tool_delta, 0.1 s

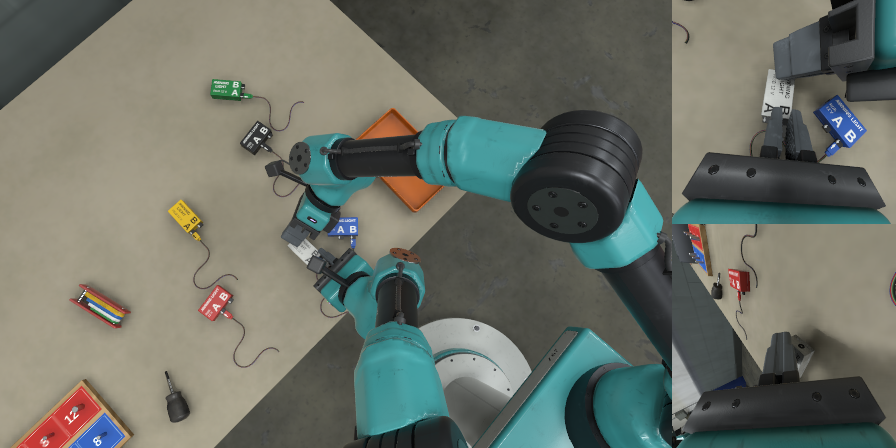R -77 876 124, -54 63 -56, 13 72 68, 0. L -19 888 78, -54 65 53, 69 0 72, 9. Camera 1715, 1 99 17, 100 -1 0

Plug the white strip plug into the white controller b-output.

R493507509499499500500 L503500503500501500491
